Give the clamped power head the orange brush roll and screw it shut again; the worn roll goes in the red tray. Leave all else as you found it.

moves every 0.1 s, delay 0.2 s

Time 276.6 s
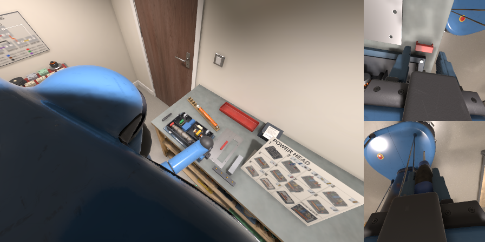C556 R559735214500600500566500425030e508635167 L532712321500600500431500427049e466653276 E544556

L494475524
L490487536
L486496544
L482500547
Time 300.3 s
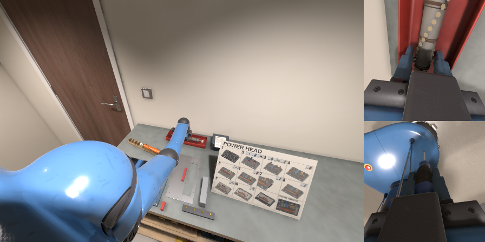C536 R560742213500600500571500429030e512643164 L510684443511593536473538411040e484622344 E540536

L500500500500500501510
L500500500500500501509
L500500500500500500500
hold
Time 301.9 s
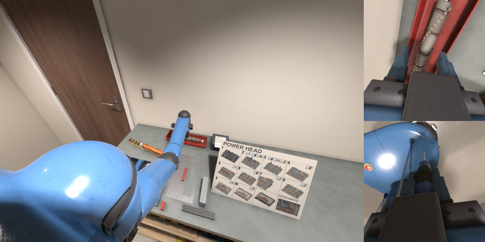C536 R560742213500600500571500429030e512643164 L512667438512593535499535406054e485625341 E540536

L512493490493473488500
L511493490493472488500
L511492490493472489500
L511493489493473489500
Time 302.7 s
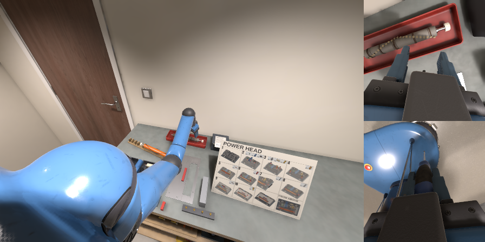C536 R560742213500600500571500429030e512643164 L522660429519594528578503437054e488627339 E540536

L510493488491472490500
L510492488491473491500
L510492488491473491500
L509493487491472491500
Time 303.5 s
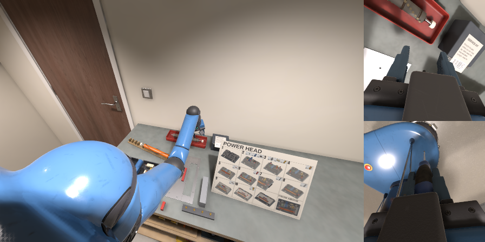C536 R560742213500600500571500429030e512643164 L530654418523595521594472520054e491629337 E540536

L507493487491474494500
L505495492494484496500
hold
hold
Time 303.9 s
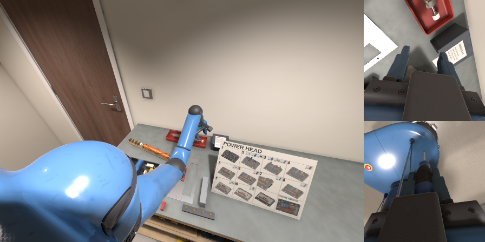C536 R560742213500600500571500429030e512643164 L533651413525595518578469555054e492629335 E540536

hold
B500501504
B499502514
B497504529
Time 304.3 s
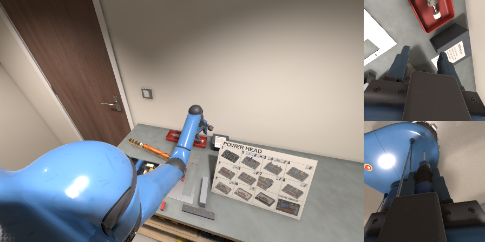C536 R560742213500600500571500429030e512643164 L533651413525595518578470555054e492629336 E540536

B496506544
B495509556
L498500500 B494510564
B494510568
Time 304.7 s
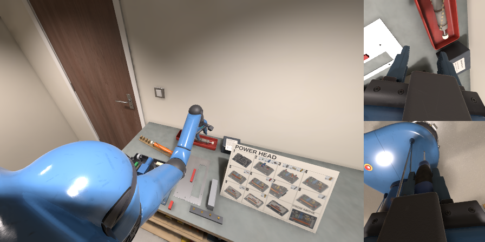C536 R560742214500600500571500429030e512643164 L533651413525595518578470555054e492629336 E540536

B494509569
B494509566
B495509559
B496507548
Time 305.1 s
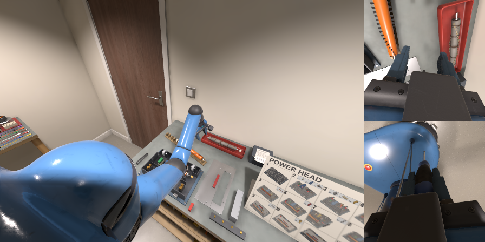C536 R560742213500600500571500429030e512643164 L533651413525595517578469555054e492629335 E540536

B497505535
B498503520
hold
hold
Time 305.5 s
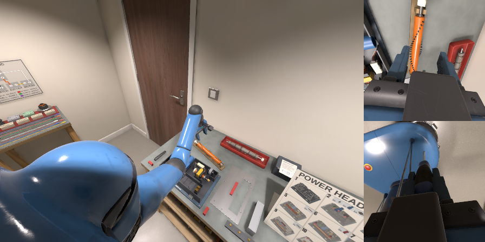C536 R560742213500600500571500429030e513643164 L534651413525595517578469555054e493629335 E540536

hold
hold
hold
L508509500
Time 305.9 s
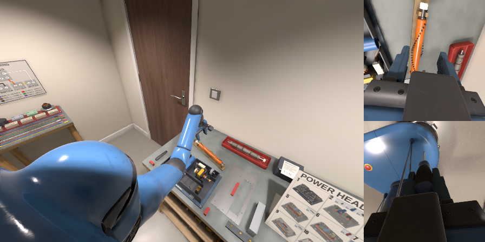C536 R560742213500600500571500429030e512643164 L533651413525595518578469555054e492629336 E540536

L517518500
L521523499
L519521499
L511512499
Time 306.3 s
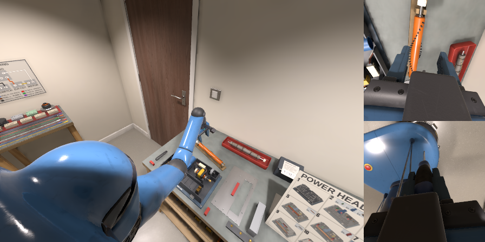C536 R560742213500600500571500429030e512643164 L539658413525595517578470555054e494629334 E540536

hold
hold
hold
L500500500
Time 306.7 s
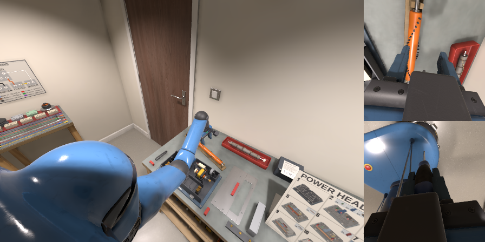C536 R560742213500600500571500429030e512643164 L542661413525595517578470555054e496630334 E540536

L502505490501499500500
L504513473
L506522470500499500500
L508529482
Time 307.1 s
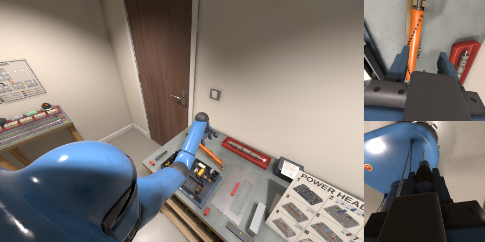C536 R560742213500600500571500429030e512643164 L543663407525595519577469556054e495634329 E540536

L509531494
L507528502
L506523505
L505519504
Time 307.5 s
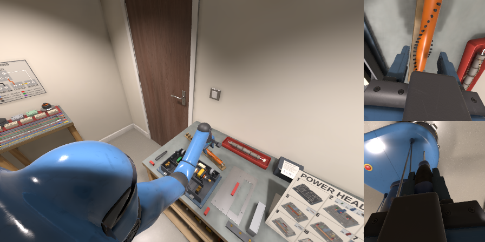C536 R560742213500600500571500429030e512643164 L546676403525595518577469556054e495638324 E540536

L504514502
hold
L500500500
L499499500501500499460
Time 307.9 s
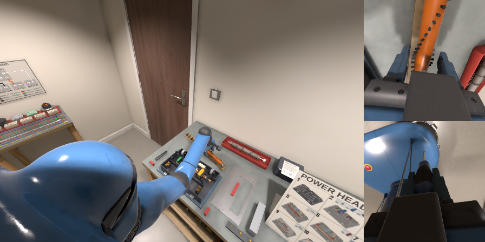C536 R560742213500600500571500429030e512643164 L548682404525595518577469556054e496638324 E540536

L500500500500500499460
L500500500500500500460
hold
L500500500500500500460
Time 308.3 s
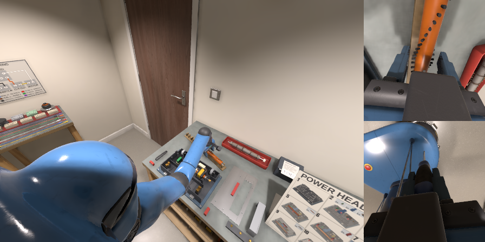C536 R560742213500600500571500429030e512643164 L548682404525595519577469556052e495638324 E540536

L500500500500500500460
L500498500
L500493500
L500485500
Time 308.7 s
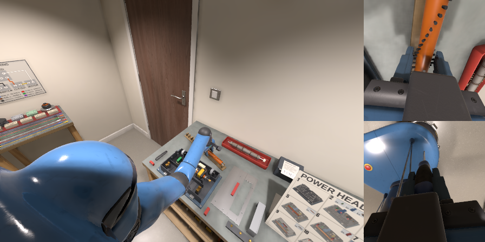C536 R560742213500600500571500429030e512643164 L548682404525595519577469556040e495638324 E540536

L500476500
L500470500
L500467499
L500469499
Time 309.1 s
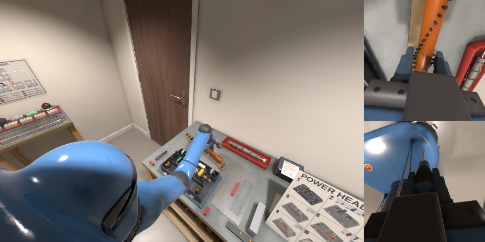C536 R560742213500600500571500429030e512643164 L548673404525595519577468556040e496637325 E540536

L500481500
hold
hold
hold
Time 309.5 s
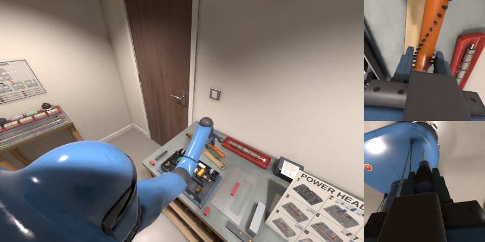C536 R560742213500600500571500429030e512643164 L548665404525595519577469556040e497635327 E540536

hold
E501508
E506531
E512558
E515574
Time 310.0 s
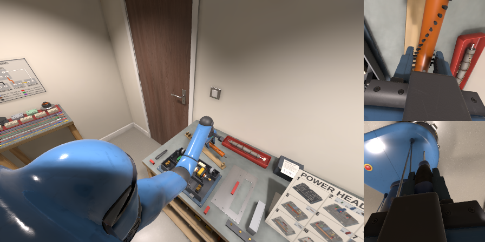C538 R560741213500600500570500429030e512642164 L549664404525595519577469556040e498634327 E540538

E514568
hold
hold
hold
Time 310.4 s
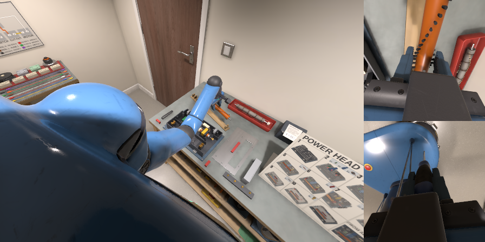C555 R559736213500600500566500425030e508636167 L560658405526595517580469551040e503628331 E544555

hold
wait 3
R500499500 L500498500
R500496500e500496500 L500495500e500496500
R500490500e500490500 L500489499e500490500
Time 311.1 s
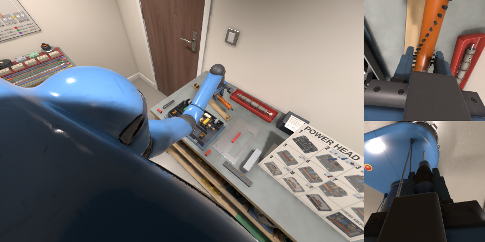C556 R559735213500600500566500425030e508635167 L560658405526595517580469551040e504628331 E544556

R500484500e500484500 L500483499e500484500
R500480499e500480500 L499479499e500481500
R499475499e499478499 L499475500e500478501
R500474500e498478499 L500474500e501478501
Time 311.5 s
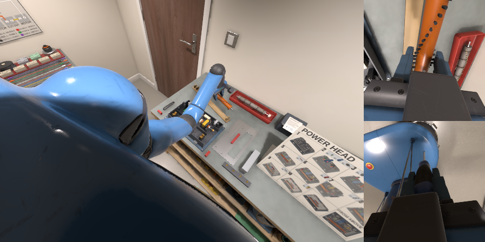C556 R559735213500600500566500425030e507635167 L560657405526595517580469550040e504628331 E544556

R500477500e499479499 L500477500e501479501
R500480500e500480500 L500479500e500480500
R500480500e500480500 L500479500e500480500
R500479500e500480500 L500479499e500480500
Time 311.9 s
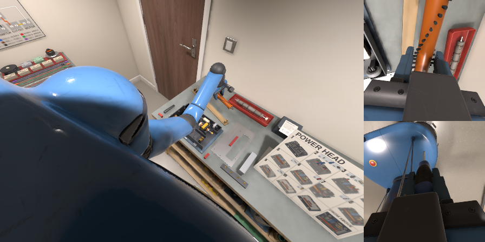C556 R559733213500600500566500425030e507635167 L560656405526595517580469550040e504628332 E544556

R500479500e500479500 L500478499e500480500
R500481500e500480500 L499480499e500480500
R500481500e500480500 L499480500e500480500
R500480500e500480500 L500480500e500480500
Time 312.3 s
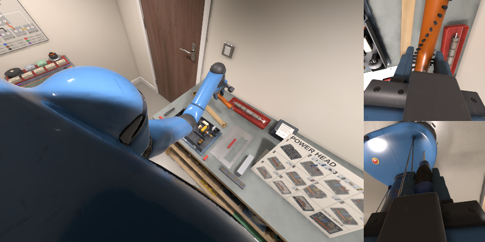C556 R559734213500600500566500425030e507635167 L560656405526595517580469550040e504628332 E544556

R500480500e500480500 L500480500e500480500
R500479499e500480500 L500479500e500480500
R500479499e500480500 L500479500e500480500
R499480500e500480500 L500479499e500480500
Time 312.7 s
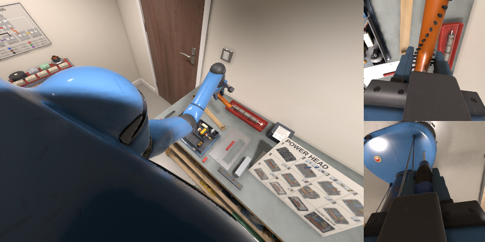C556 R559733213500600500566500425030e507635167 L560656405526595517580469551040e504628332 E544556

R499480500e500480500 L500480499e500480500
R500482500e501481501 L500482500e500481499
R500487500e502483502 L500486500e499482499
R500493500e502490501 L499492500e499490499
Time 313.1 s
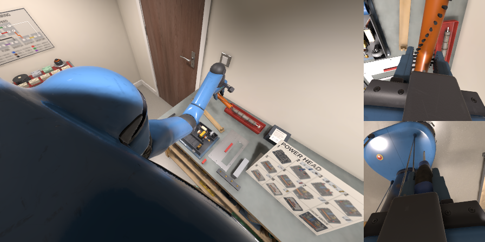C556 R559734213500600500566500425030e507635167 L561657405526595517580469551040e504628332 E544556

hold
hold
hold
hold
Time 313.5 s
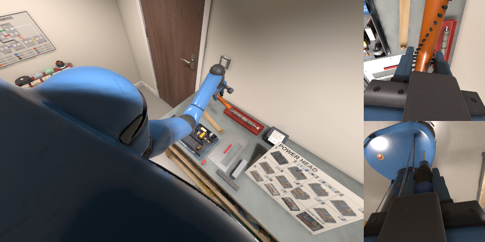C556 R559735213500600500566500425030e508636167 L560658405526595517580469551040e504628331 E544556

hold
L492508494503513503500
L484517489506526507500
L481521487506529508500
L481519486505530508500
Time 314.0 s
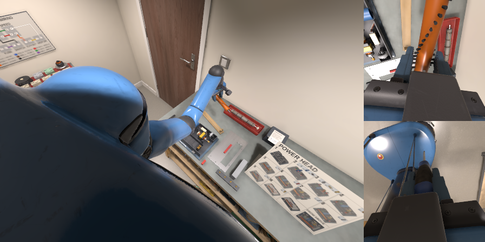C556 R558735213500600500566500425030e507635167 L557662402525596516590471532040e502631329 E544556

L481519486505530508500
L481519486505530508500
L480518485505530508500
L481517485504531507500
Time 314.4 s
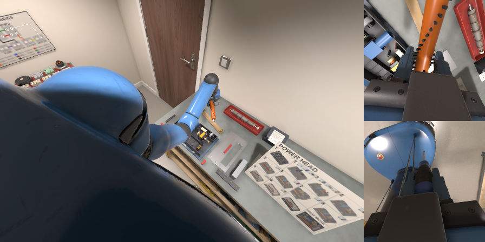C556 R559735213500600500566500425030e508635167 L549671396520597514597482486040e497637323 E544556

L481517484504531507500
L481517483503531507500
L481516483503530506500
L481515483503531506500
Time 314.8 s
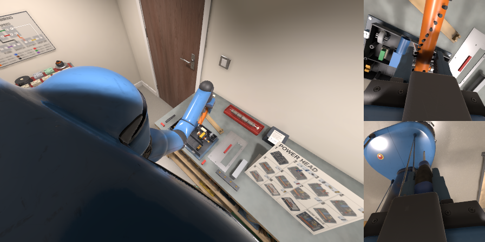C556 R559735213500600500566500425030e508635167 L540679389515598511581494442040e492642316 E544556

L480515483502531506500
L481514482502531506500
L481513482502531506500
L481513481501531506500
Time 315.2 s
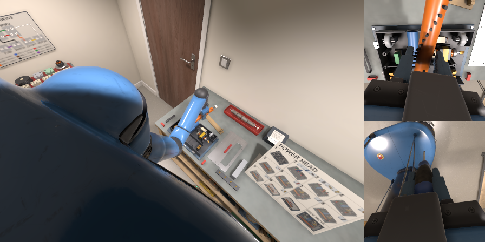C556 R559735213500600500566500425030e508635167 L532686382511599508546502411040e487646309 E544556

L481512481501531505500
L481512481500531505500
L481511480500531505500
L482511480500532504500
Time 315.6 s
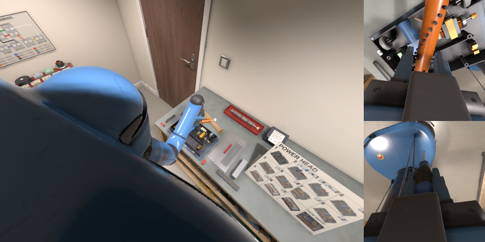C556 R559735213500600500566500425030e508635167 L523692374507600505499505400040e482649301 E544556

L482510480499532504500
L482509479499531504500
L482508479499531503500
L483507480498529503500
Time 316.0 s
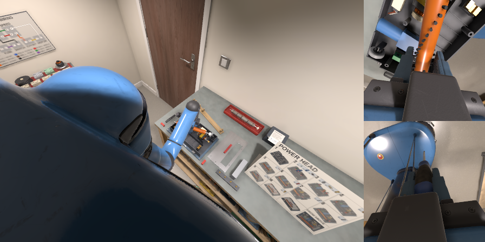C556 R559735213500600500566500425030e508635167 L515696365502600502452503412040e478652293 E544556

L489504488499518502500
L496501496
hold
hold
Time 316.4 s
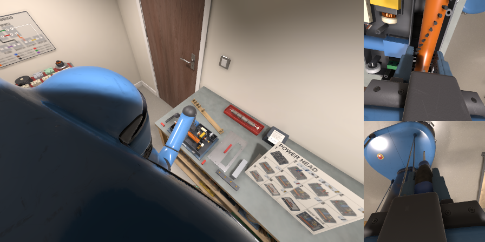C556 R559735214500600500566500425030e508635167 L511699359500600500429501429040e475653288 E544556

hold
L501512500
L501524500499500500500
L500527500
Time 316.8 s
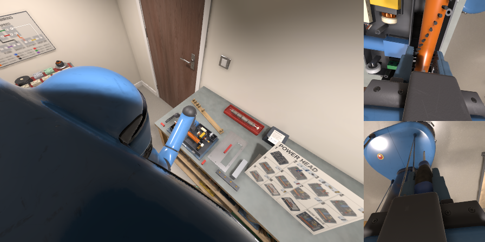C556 R559735213500600500566500425030e508635167 L511701359500600500430500429040e475652288 E544556

L500524501
L500519500
L500512500
L500509500
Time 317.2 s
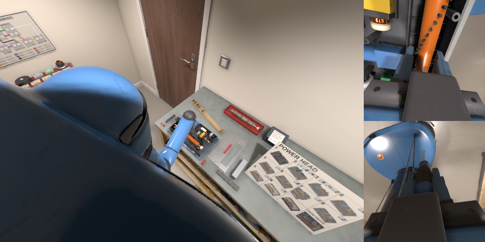C556 R559735213500600500566500425030e508635167 L511712359500600499430499429040e475652288 E544556

L500508499
L500505500
hold
hold
